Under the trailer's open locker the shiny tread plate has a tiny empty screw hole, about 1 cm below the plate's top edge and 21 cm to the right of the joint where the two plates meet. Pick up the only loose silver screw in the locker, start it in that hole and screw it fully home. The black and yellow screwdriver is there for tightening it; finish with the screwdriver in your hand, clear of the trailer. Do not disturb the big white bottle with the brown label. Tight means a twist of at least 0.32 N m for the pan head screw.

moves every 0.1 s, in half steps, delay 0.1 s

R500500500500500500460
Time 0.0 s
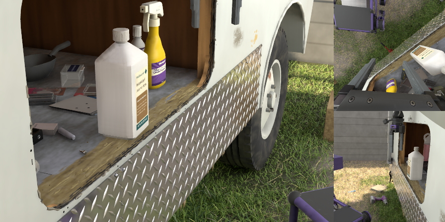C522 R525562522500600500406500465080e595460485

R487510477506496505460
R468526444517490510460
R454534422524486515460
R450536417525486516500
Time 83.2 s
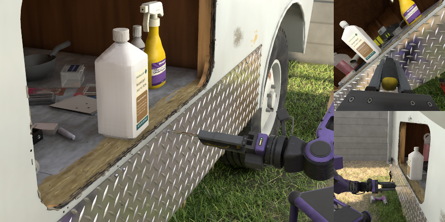C522 R520623512409500541532563571027e624576544

R500500497593500457500
R500500497596500458500
R500500500594500459500
R498500501594500459500e430456493
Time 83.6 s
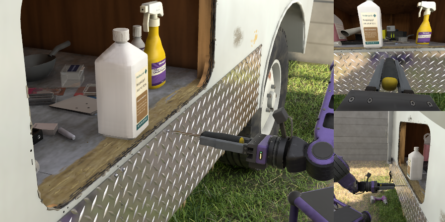C522 R520623512409500541541491591027e610566545

R500500500595502456500
R500500500595502456500
R500500500594500459500
R500500500594500459500e425460471
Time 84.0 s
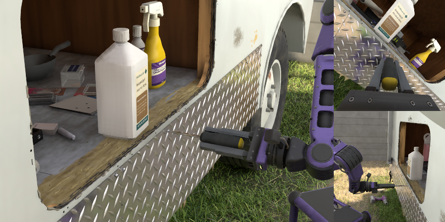C522 R520623512409500541529430565027e598559543

R500500500595502456500e442472473
R498500501595502456500e463482481
R500500500594500459500e484492492
R500500500594500459500e496498498
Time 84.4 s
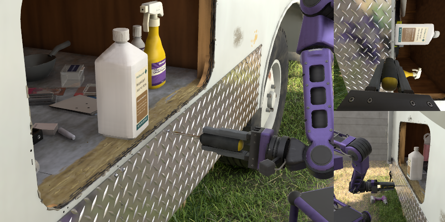C522 R519623512409500541500400500027e586553538

R501500502593500457500e495496496
R500500500595500456500e491494494
R499500498596500458500e495500496
R500500500596500458500e499502498
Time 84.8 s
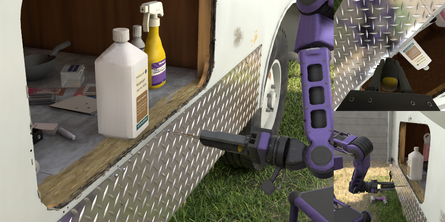C522 R520623512409500541471429435027e584552537

R500500500594500459500e496498498
R500500500593500457500e495496496
R498500501595500456500e499498498
R500500500596500458500e491496494
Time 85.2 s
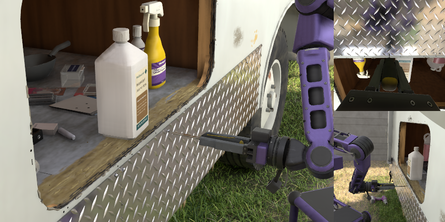C522 R519623512409500541459500409027e584551536

R500500500596500458500e490498493
R500500500596500458500e487492492
R500500500594500459500
R500500500594500459500e443476458
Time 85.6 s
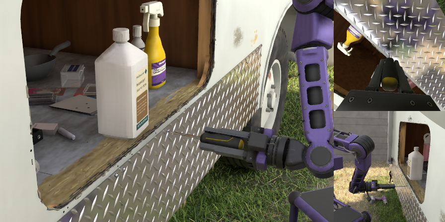C522 R519623512409500541472572437027e582550535

R500500500596502458500
R500500500596502458500
R498500501596502458500
R500500500590502460500
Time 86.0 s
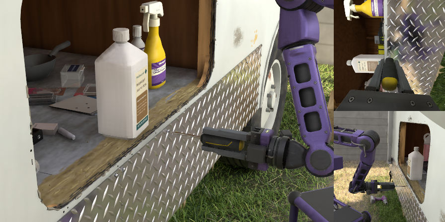C522 R519623512409500541501600502027e568544524

R500498500571500468500e462484453
R500500500550500477500
R500500500528502487500
R500500500514502495500
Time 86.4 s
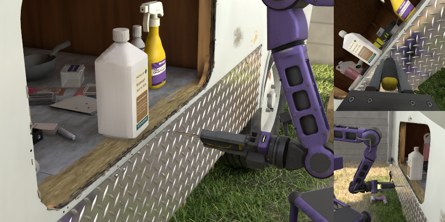C522 R519623512409500541524581554027e559541513

R501500502506500498500
R500500500
hold
hold
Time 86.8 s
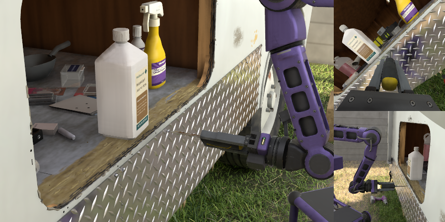C522 R519623512409500541526577559027e558541512

R497500500
R494500502
R492498503
R492498503
R492500503
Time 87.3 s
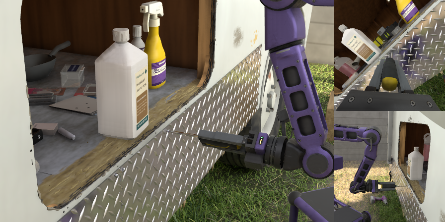C522 R518623513409500541526577559027e558541512

R492500503
hold
hold
R491500504486500505500
R489500506468500514500
